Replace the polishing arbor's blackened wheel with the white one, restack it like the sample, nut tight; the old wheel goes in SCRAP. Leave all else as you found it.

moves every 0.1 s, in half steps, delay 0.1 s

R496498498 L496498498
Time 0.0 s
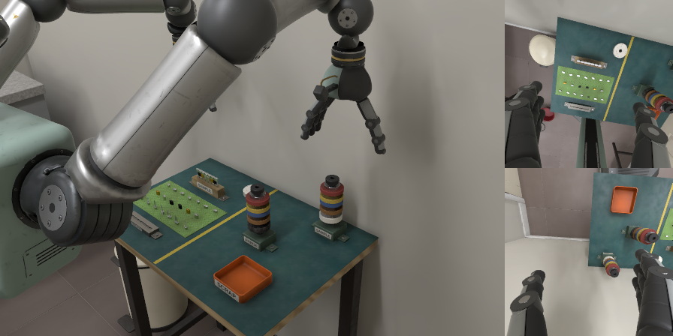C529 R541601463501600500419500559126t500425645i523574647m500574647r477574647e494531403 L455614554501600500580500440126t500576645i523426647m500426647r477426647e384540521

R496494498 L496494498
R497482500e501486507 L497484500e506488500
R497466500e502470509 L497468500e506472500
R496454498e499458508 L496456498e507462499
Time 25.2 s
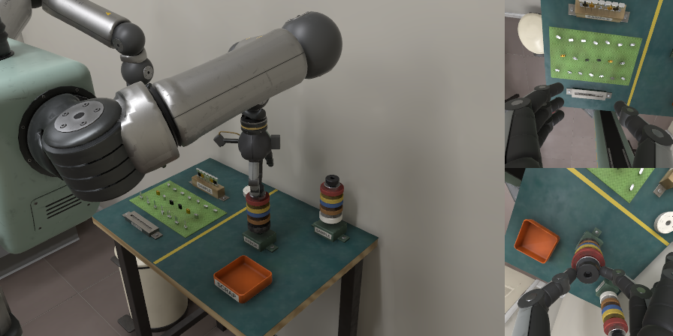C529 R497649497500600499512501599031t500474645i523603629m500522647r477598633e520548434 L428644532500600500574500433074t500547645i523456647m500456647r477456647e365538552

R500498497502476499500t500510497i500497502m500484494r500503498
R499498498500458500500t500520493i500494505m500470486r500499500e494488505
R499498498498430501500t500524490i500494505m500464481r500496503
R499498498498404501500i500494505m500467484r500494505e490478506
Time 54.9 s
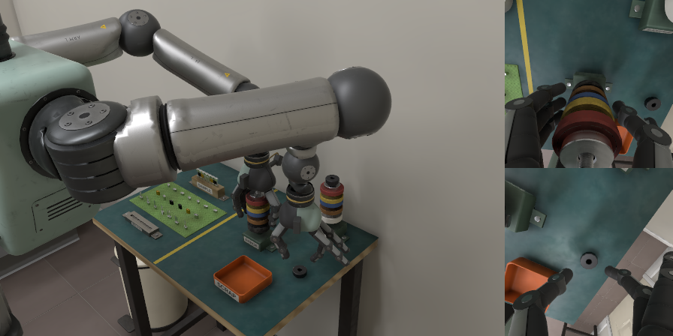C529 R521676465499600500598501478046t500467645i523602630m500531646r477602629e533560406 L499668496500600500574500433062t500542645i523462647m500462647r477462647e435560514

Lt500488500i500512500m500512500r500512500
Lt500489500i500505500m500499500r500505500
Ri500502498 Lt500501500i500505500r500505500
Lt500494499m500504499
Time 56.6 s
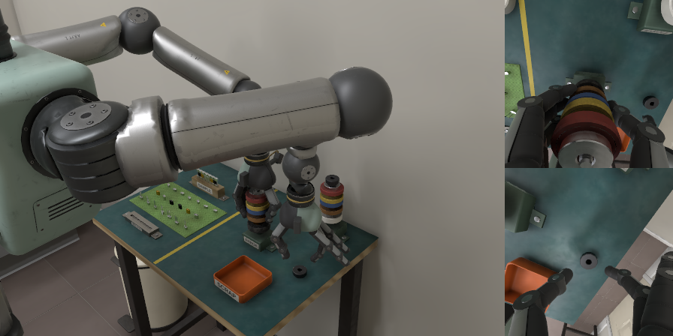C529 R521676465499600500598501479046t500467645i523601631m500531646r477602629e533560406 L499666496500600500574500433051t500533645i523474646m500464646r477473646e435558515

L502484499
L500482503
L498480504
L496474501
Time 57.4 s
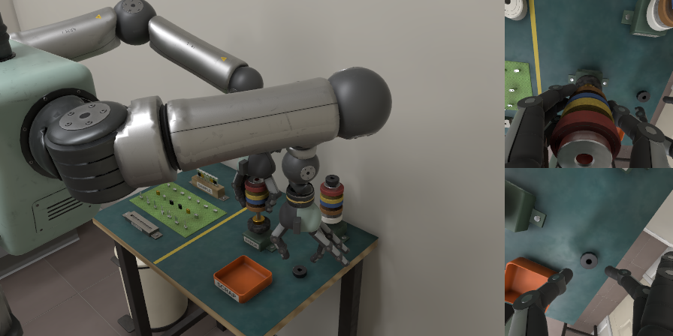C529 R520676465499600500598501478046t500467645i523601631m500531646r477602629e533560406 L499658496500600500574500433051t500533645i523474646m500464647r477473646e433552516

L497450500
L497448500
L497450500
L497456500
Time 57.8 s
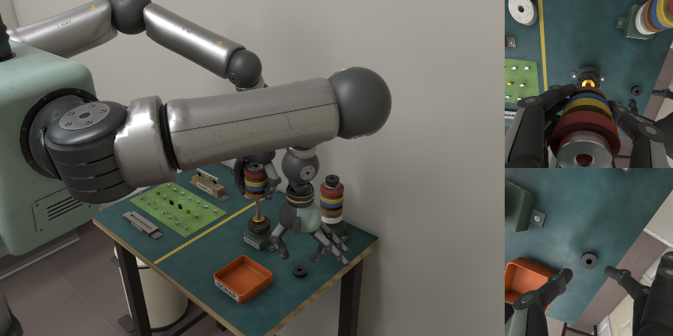C529 R520676465499600500598501479046t500467645i523601631m500531646r477602629e533560406 L499647496500600500574500433051t500533645i523474646m500464647r477473646e432546516

L497468500
L496482498
hold
hold
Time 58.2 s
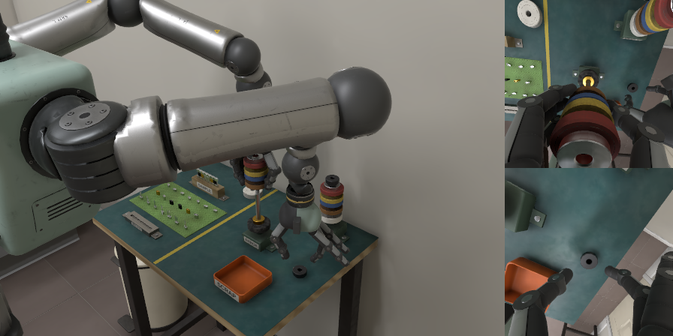C529 R520676465499600500598501478046t500467645i523601631m500531646r477602629e533560406 L498643496500600500574500433051t500533645i523474646m500464647r477473646e431544516

hold
R491494505503504497500t500496500m500504500 L488498505
R484490512505510496500t500493500m500508500 L477496510
R470484521507518496500t500489500m500511500 L459496520
R461478529512526495500t500490500m500509500 L441496530
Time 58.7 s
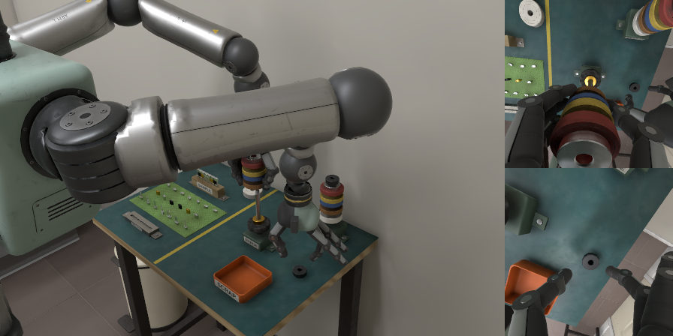C529 R519675467501600502596500473054t500464645i523601631m500535647r477602629e533560407 L496643497500600500574500433051t500533645i523474646m500464647r477473646e428543520

R455476534515530492500m500506500 L421498540
R454474535513530491500 L408496546
R452474536513530491500 L402496549e426482562
R452474536512532489500 L400496550498500501500
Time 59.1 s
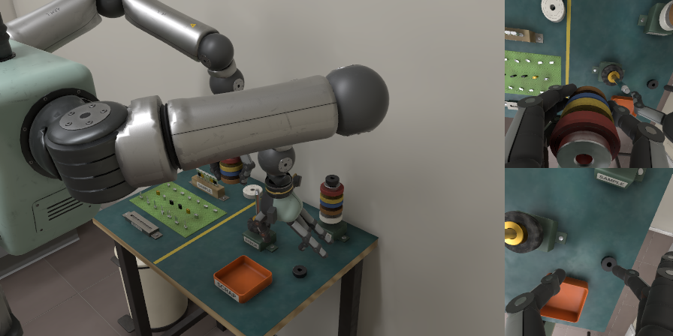C529 R510670474508599511588498453069t500456645i523601631m500542647r477602629e532560411 L479643507501600500574500433051t500533645i523474646m500464647r477473646e413539534

R454476535512532489500 L399498548
R454478535512532489500 L397498550
R453478538511532488500 L399498551
R455480539511532488500 L400496550
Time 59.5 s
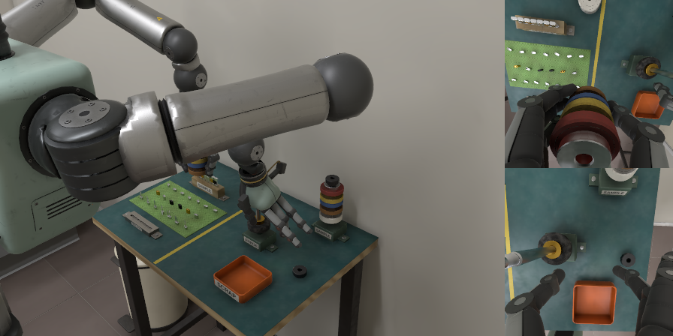C529 R500665482518597516574497433069t500456645i523601631m500543647r477602629e527559425 L457643518501600500574499433051t500533645i523474646m500464647r477473646e393538545

R458482540511532488500e455490585 L400496550e404494530
R463490537508530488500e444482588 L405498546e406496523
R476504534506524489500e447486576 L419498538e419500517
R492520528503516492500e462504551 L436498530
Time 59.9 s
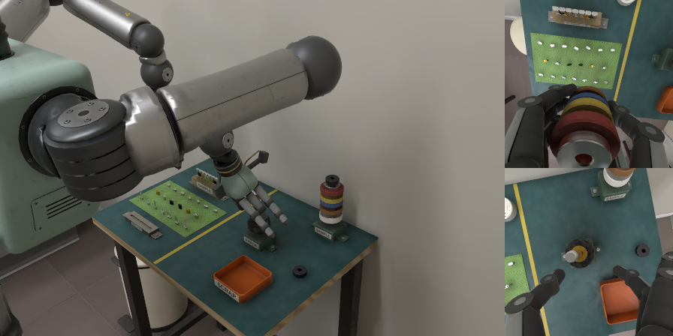C529 R492663491531594517557496418069t500455645i523601631m500543647r477602629e516556442 L437643528501600500574500433051t500533645i523474646m500464647r477473646e372537551

R513540524502508496500e483524526 L459496520
R526554517e500542506 L477496510
R525546510e506540498 L491496502
R517530504e507532496
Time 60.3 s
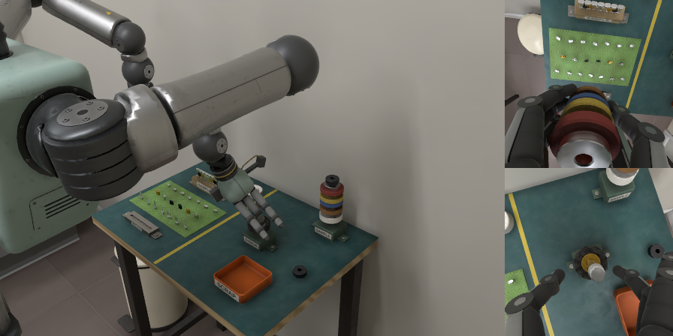C529 R495672496534593516552495415070t500455645i523601631m500543647r477602629e514563445 L428643533500600500574500433051t500533645i523474646m500464647r477473646e365538551

R507512502e505518496
hold
hold
hold
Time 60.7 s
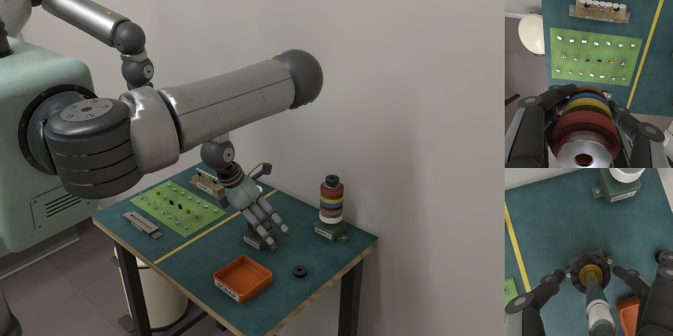C529 R497675497534593516552495415070t500455645i523601631m500543647r477602629e515565445 L428643533500600500574500433051t500533645i523474646m500464647r477473646e365537552

hold
hold
L502496496
R500498494 L503496497
L502496496
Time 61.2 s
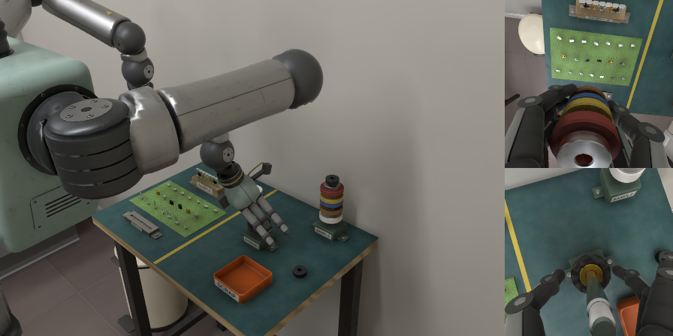C529 R497675497534593516552495415070t500455645i523601631m500543647r477602629e515565445 L429643533500600500574500433051t500533645i523474646m500464647r477473646e366537552

hold
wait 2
R499498496t500503500i500502498m500497500
Rt500507500m500494500
R500500494t500510500m500490500
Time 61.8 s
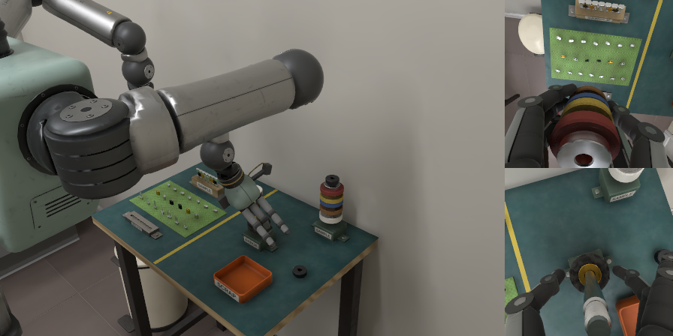C529 R497675496534593516552495415068t500456645i523601631m500542647r477602629e515565445 L429643533500600500574500433051t500533645i523474646m500464647r477473646e366537552

Rt500512500i500502498m500489500
Rt500504500i500502498m500494499
R499498498t500512498i500499500m500481496r500497503
Rt500523494i500497502m500466488r500494505
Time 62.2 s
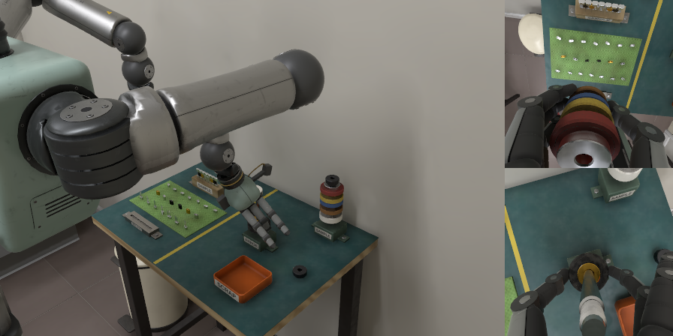C529 R497675496534593516552496415053t500464645i523600632m500534647r477602629e515565444 L429643533500600500574500433051t500533645i523474646m500464647r477473646e366537552

R499496498t500530490i500495504m500457482r500494505
R499490498i500495504r500494505
R500482497t500531490i500496503m500456481r500494505
R500472497r500494505
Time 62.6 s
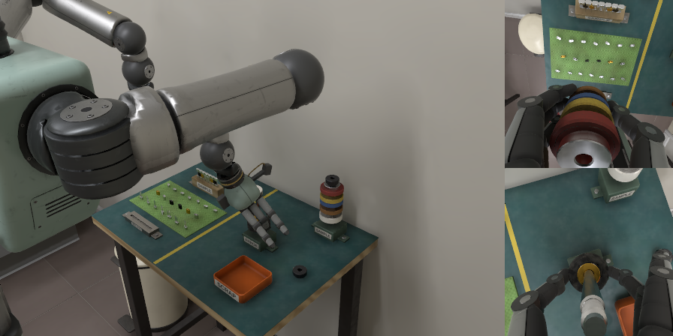C529 R497674496534593516552496415049t500466644i523592638m500532646r477596635e516564444 L429643533500600500574500433051t500533645i523474646m500464647r477473646e366537552

R500460497i500498501r500494504
R500442497i500498501r500496503
R500430497e499440490
R499424496i500496502m500457482r500496502e490428495
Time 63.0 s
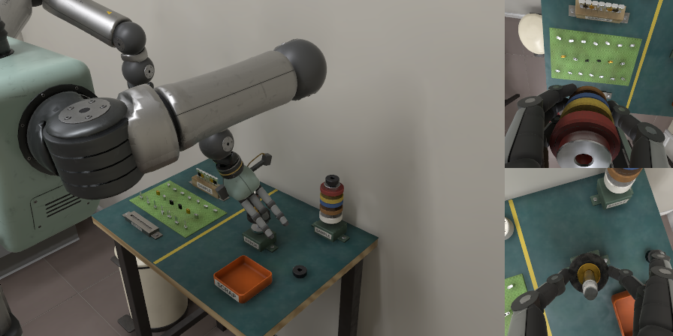C529 R497664496534593516553496415049t500466644i523589640m500532646r477590639e516555442 L429643533500600500574500433051t500533645i523474646m500464647r477473646e366537551

R499422496i500495503r500499501e491428489
R500422497e487424488
R500424497t500530491i500495502r500498501e485430486
R499430496500502500500i500497501r500498501e491448484 L500496497
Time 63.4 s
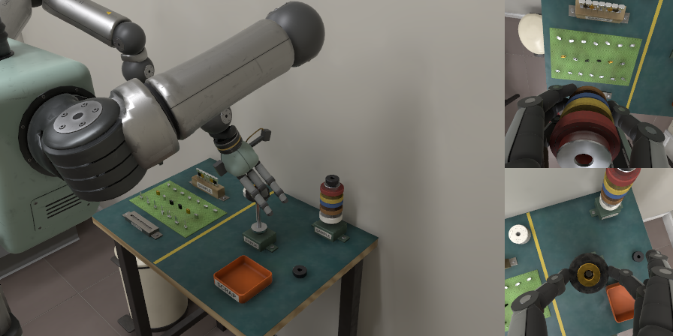C529 R497648496534593516553496415049t500466644i523585642m500533646r477589640e513539440 L429643533500600500574500433051t500533645i523474646m500464647r477473646e366537551

R498444491500504500500e494460484
R496476477498510501500i500496502r500498501e489470494
R490510458498518501500e487480503
R484540442498526501500e495506512
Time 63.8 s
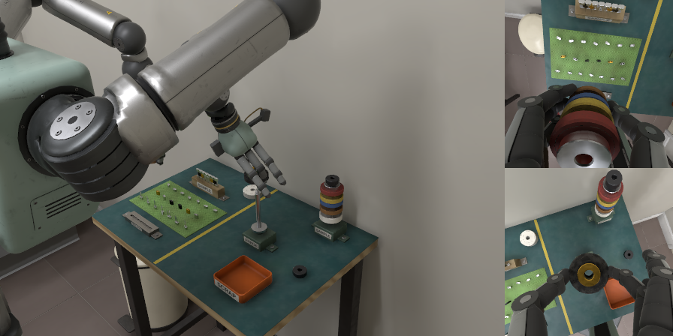C529 R496640493534593514548496412049t500466644i523581644m500533646r477586642e511532438 L429643533500600500574500433051t500533645i523474646m500464647r477473646e366537551

R482556431497530503500t500529491r500497501
R481566426498532504500
R480570425498534504500
R480572422498534504500r500496502
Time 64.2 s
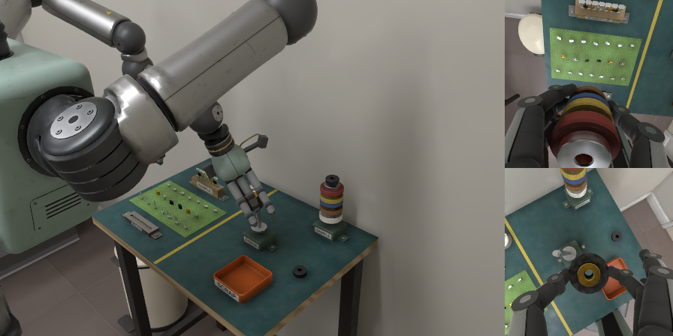C529 R492652478534594505527495404049t500466644i523578645m500533646r477582643e513541442 L429643533500600500574500433051t500533645i523474646m500464647r477473646e366537551

R480574425498532504500
R482576431498530504500
R484572439500526503500e506560510
R489558460498516501500
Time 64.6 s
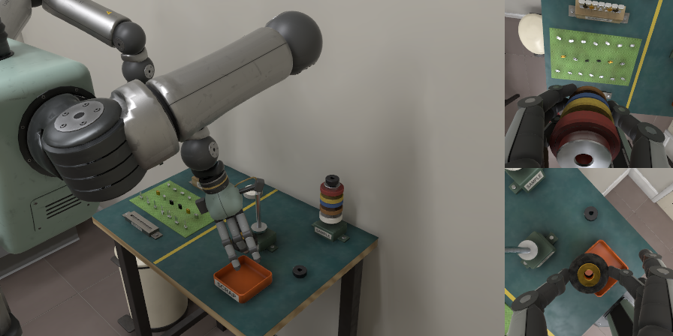C529 R488669463531595496504494400049t500466644i523578645m500533646r477579645e515554444 L429643533500600500574500433051t500533645i523474646m500464647r477473646e366537551

R494542481500508500500
R498520494
R500504497
hold
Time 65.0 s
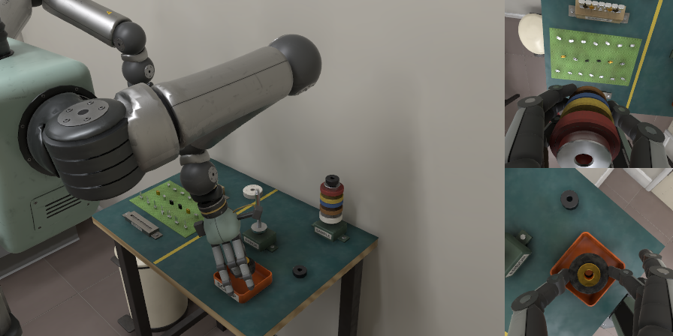C529 R487677459531595494498494400049t500466644i523578645m500533646r477579645e514559445 L429643533500600500574500433051t500533645i523474646m500464647r477473646e366537551

hold
R500508497500502500500
R500520497500504500500
R500532497
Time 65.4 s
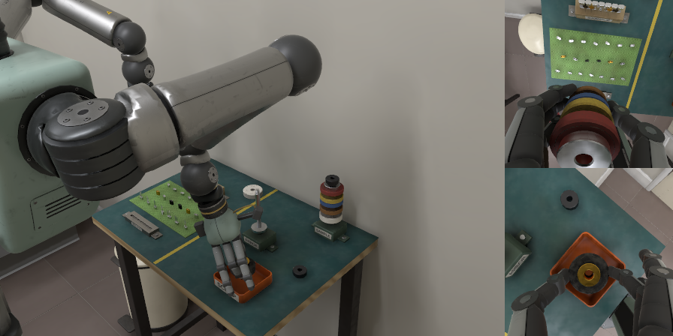C529 R487678459531595493497494400049t500466644i523578645m500533646r477579645e514561445 L429643533500600500574500433051t500533645i523474646m500464647r477473646e366537551

R499536498500502500500
R499528498
R497518497
hold
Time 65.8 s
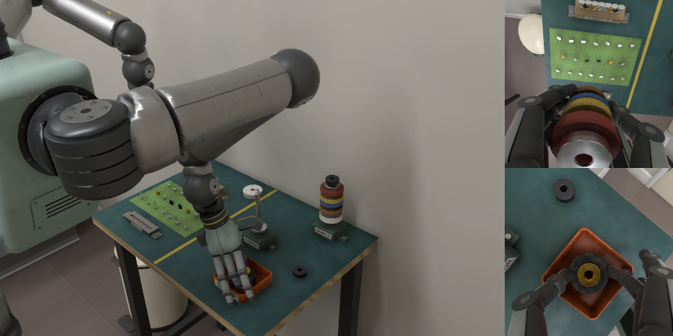C529 R487685459531595493495494400049t500466644i523578645m500533646r477579645e514566446 L429643533500600500574500433051t500533645i523474646m500464647r477473646e366537551

hold
hold
R500500497t500522494m500467489r500499500
Rt500508499m500488498
Rt500499500m500500501r500501500
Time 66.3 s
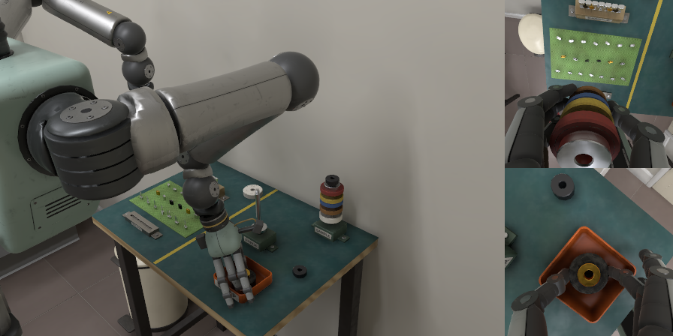C529 R487685459531595493495494400049t500466644i523578645m500533646r477578645e514566446 L429643533500600500574500433051t500533645i523474646m500464647r477473646e366537551

Rm500501500r500501500
Rt500499500
Rt500499500m500499499
Rt500496500m500501499
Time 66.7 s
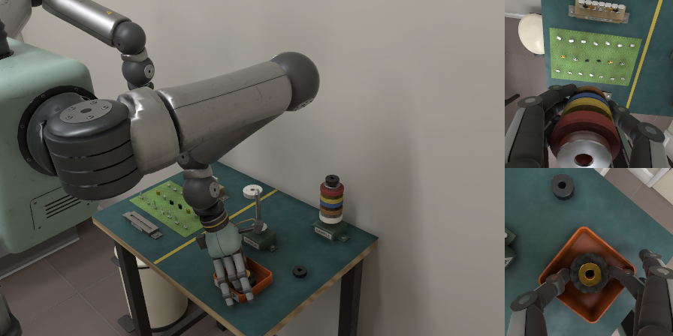C529 R487685459531595493495494400054t500465644i523578645m500536647r477579645e514566446 L429643533500600500574500433051t500533645i523474646m500464647r477473646e366537551

Rt500493500i500508496m500504499r500508496
Rt500492501i500514492m500505500r500513492
Rt500492501i500519488r500517489
Rt500493501i500516489m500501501r500515489
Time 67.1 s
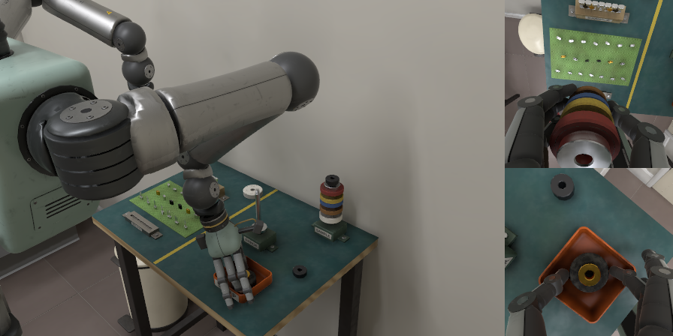C529 R487685459531595493495494400062t500460644i523587641m500539646r477587641e514566446 L429643533500600500574500433051t500533645i523474646m500464647r477473646e366537551

Ri500512491r500512491
R500498500
R500484500i500504497r500505496
R500462500t500499500i500502498
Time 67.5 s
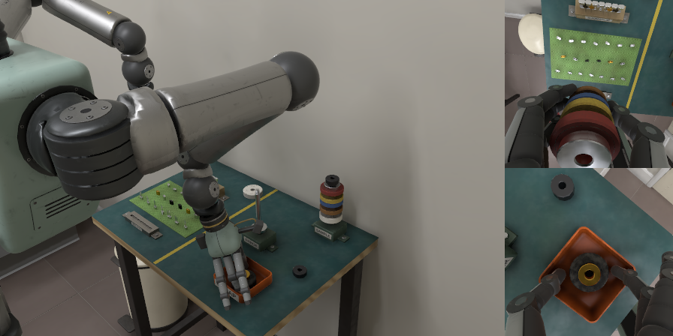C529 R487685459531595493495494400067t500455645i523601631m500540647r477601631e514565446 L429643533500600500574500433051t500533645i523474646m500464647r477473646e366537551

R500432506500498500500t500503500
R500410516500496500500e502422487
R503404537500490500500t500504500
R502410557500482497500
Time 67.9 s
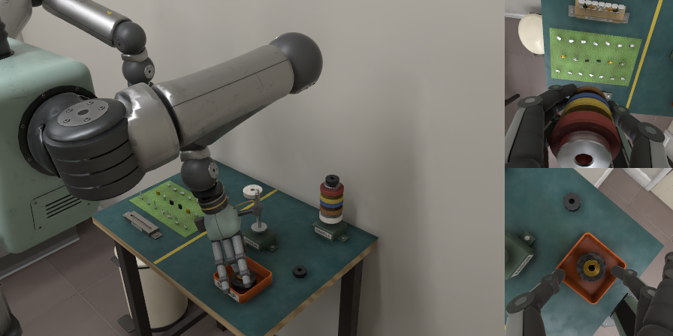C529 R487670462531595494498494400066t500456645i523602629m500540647r477602629e514551444 L429643533500600500574500433051t500533645i523474646m500464647r477473646e366537551

R504418571500478497500e477432501
R506424580499478498500e466422506
R506428583500478500500e463428506
R504428584502476499500
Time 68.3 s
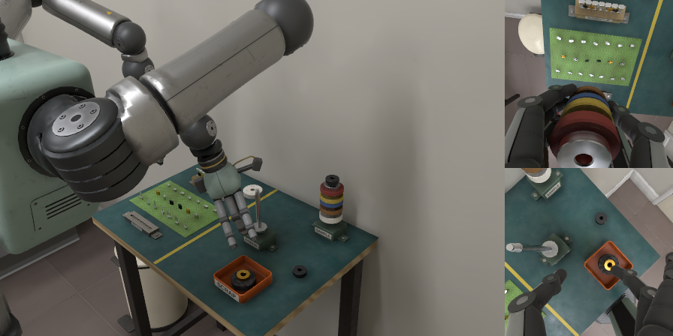C529 R488652478533595499514494401064t500458645i523602629m500540647r477602629e507535445 L429643533500600500574500433051t500533645i523474646m500464647r477473646e366537551

R503434585502474499500
R504440590502472499500
R505456597502470499500
R505472600502468499500
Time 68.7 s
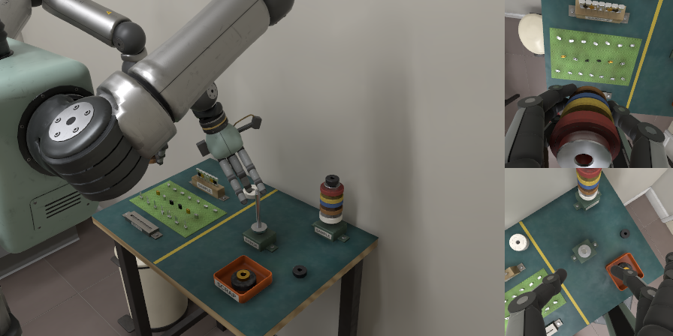C529 R489639498533594506533495406064t500458645i523602629m500540647r477602629e501529447 L429643533500600500574500433051t500533645i523474646m500464647r477473646e366537551

R503494604503466497500
R503516604503466497500
R502538597503468497500
R500554591504468499500
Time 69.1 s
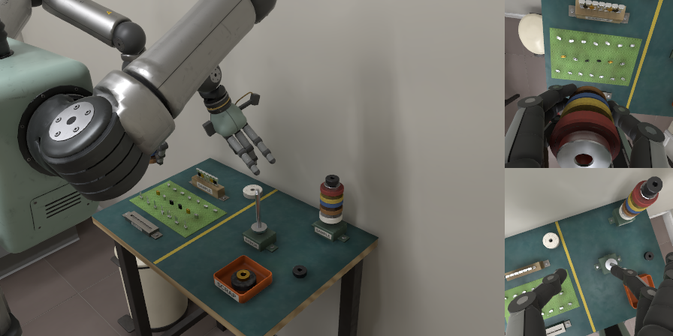C529 R490639521532594515555495417064t500458645i523602629m500540647r477602629e494534456 L429643533500600500574500433051t500533645i523474646m500464647r477473646e366537551

R500568585504470499500
R500574579503472500500e480584541
R499578572503472500500e492604533
R498586565504474499500e494616527
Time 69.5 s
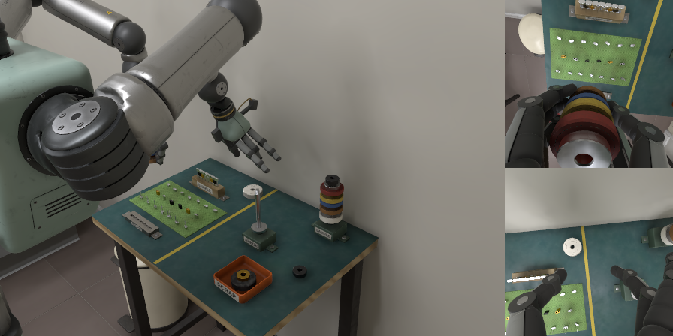C529 R490654541528593523572495431064t500458645i523602629m500540647r477602629e490551464 L429643533500600500574500433051t500533645i523474646m500464647r477473646e366537551

R499592551504480499500e490618519 Li500514496
R499594533503486500500e485614513
R499576514e487588503
R498552501e490562501
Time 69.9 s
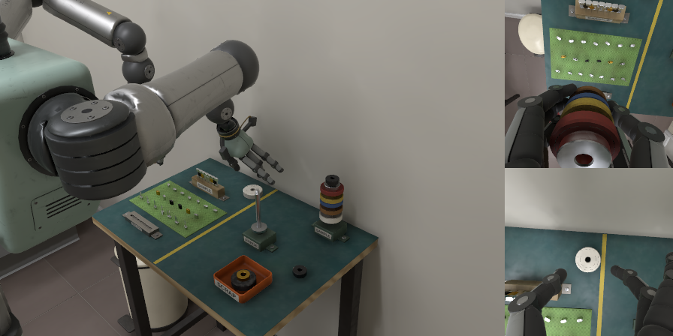C529 R490673551525593527581496441064t500458645i523602629m500540647r477602629e487573467 L429643533500600500574500433051t500533645i523474646m500464647r477473646e366537551

R499526496e494534500
Re497516500
hold
hold
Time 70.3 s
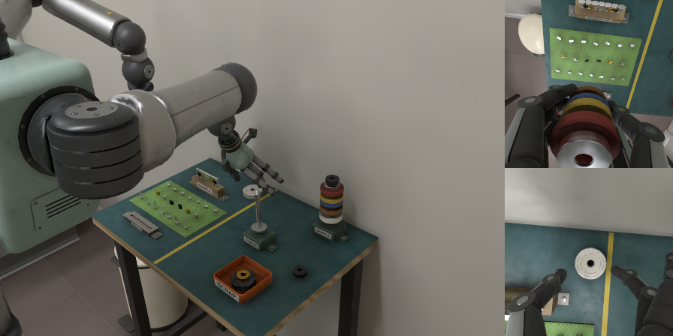C529 R490678551525593528581496441064t500458645i523602629m500540647r477602629e487576467 L429643533500600500574500433051t500533645i523474646m500464647r477473646e366537551

R504506499t500498500m500502500
R510516502
R511528504
R511534504
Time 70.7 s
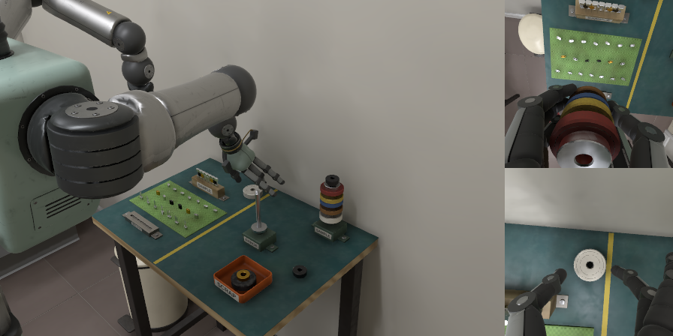C529 R492680552525593528581496441066t500457645i523602629m500541647r477602629e485579467 L429643533500600500574500433051t500533645i523474646m500464647r477473646e366537551

R506530500e481540503
R500520497e489532499
R499510496
hold
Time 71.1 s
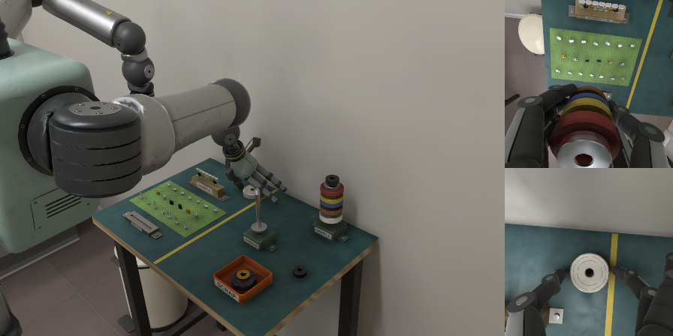C529 R493686553525593528581496441067t500457645i523602629m500541647r477602629e484584467 L429643533500600500574500433051t500533645i523474646m500464647r477473646e366537551

hold
hold
R502502496t500503500m500497500
Rt500507500m500493500
Rt500510500m500490500
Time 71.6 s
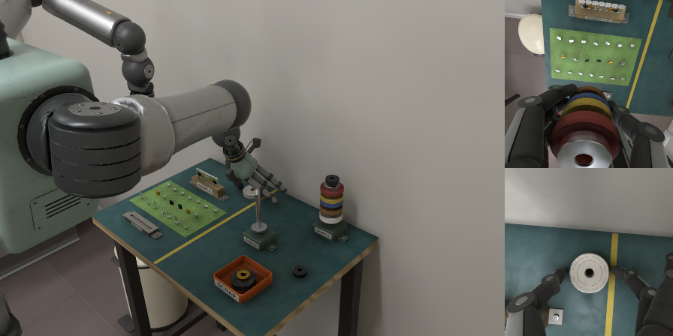C529 R493686553525593529581497441066t500457645i523602629m500540647r477602629e484585467 L429643533500600500574500433051t500533645i523474646m500464647r477473646e366537551

Rt500512500m500490500
Rm500495500
Rt500505499m500492498
Rt500516497i500496503m500474493r500496504
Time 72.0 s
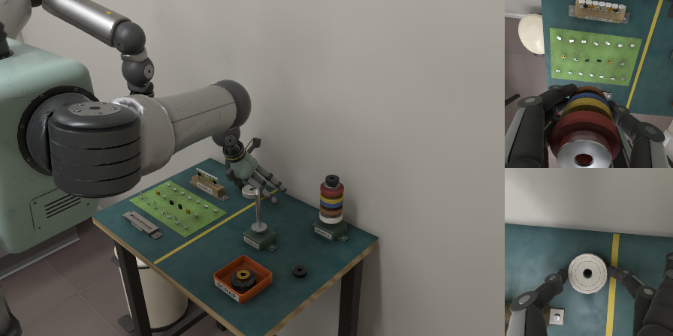C529 R492686553525593529581497441054t500462645i523602629m500534647r477602629e484585467 L429643533500600500574500433051t500533645i523474646m500464647r477473646e366537551

Rt500526492i500494505m500459483r500494505
R502498493t500531490i500494505m500456480r500494505
R502490493t500533489i500494505m500456480r500494505
R502478496t500532490i500494505r500494505
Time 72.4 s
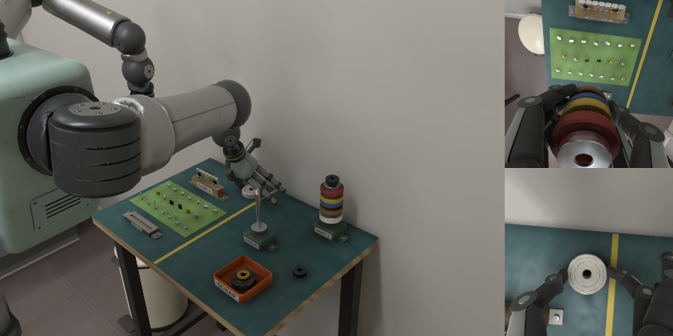C529 R493686553525593528581496441051t500463645i523597634m500531646r477597634e485584467 L429643533500600500574500433051t500533645i523474646m500464647r477473646e366537551

R502464496i500493505r500493505
R501448480500502500500i500493504r500494504
R503426460500506500500i500493504r500496503
R504416444500510500500i500493504r500495503
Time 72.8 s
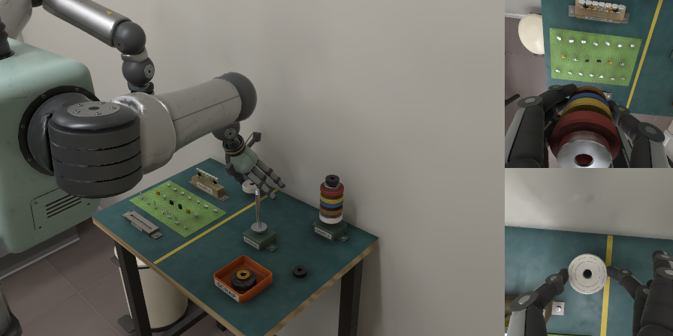C529 R493678550525593528580496440050t500463644i523589639m500532646r477590639e492576464 L429643533500600500574500433051t500533645i523474646m500464647r477473646e366537551

R504418435500512500500i500493504
R506428437500512500500i500493504r500498501
R505436442499512498500i500493503r500498501
R504438438497514500500r500497501
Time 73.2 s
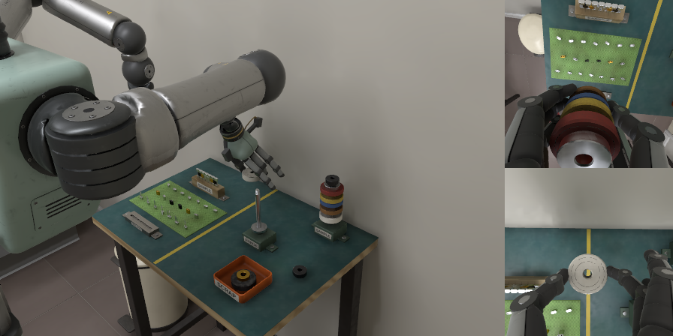C529 R494661538528592526575496434050t500463644i523581643m500532646r477586642e503565457 L429643533500600500574500433051t500533645i523474646m500464647r477473646e366537551

R504432425498516501500e532440467
R507432411500516500500e527414464
R508440403500518500500r500496502e517402461
R505456408498518501500e507412465
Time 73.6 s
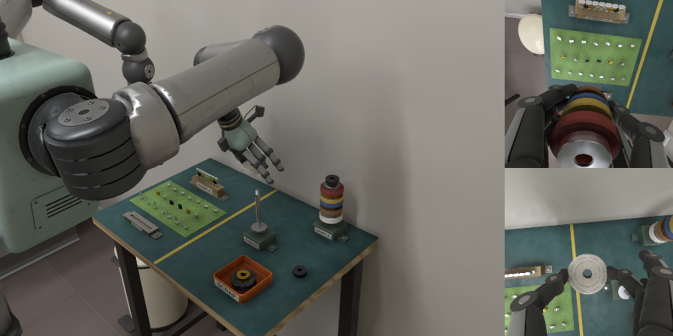C529 R495648522531592523567496426050t500463644i523577645m500532646r477583643e509548448 L429643533500600500574500433051t500533645i523474646m500464647r477473646e366537551

R505470424497516500500r500495502e506440471
R506482428497514500500e512466471
R507488420500516500500e509462468
R505498427500514500500e506468473
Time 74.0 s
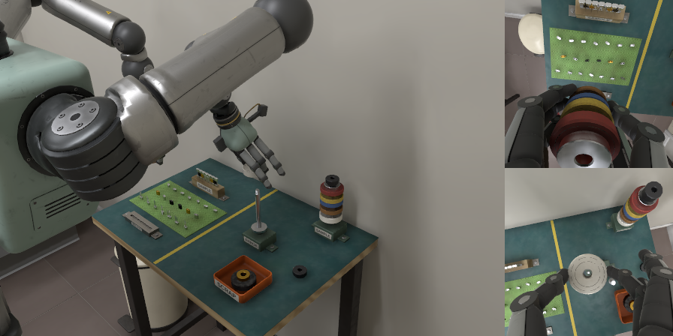C529 R496642505533593519558496418050t500463644i523577645m500532646r477578645e512537441 L429643533500600500574500433051t500533645i523474646m500464647r477473646e366537551

R503510449500510500500
R500516473498506501500
hold
hold
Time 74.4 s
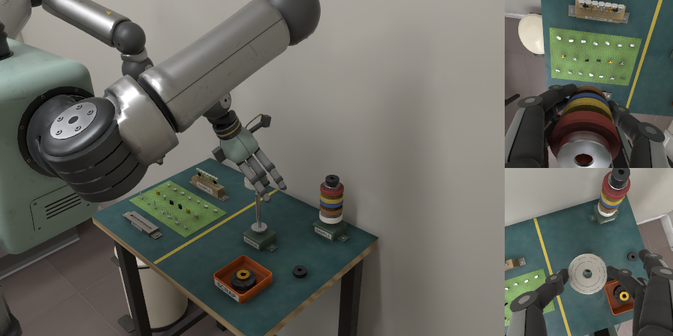C529 R497644496534593517552496415050t500463644i523577645m500532646r477577645e513536439 L429643533500600500574500433051t500533645i523474646m500464647r477473646e366537551

hold
hold
R500508497
R502518499
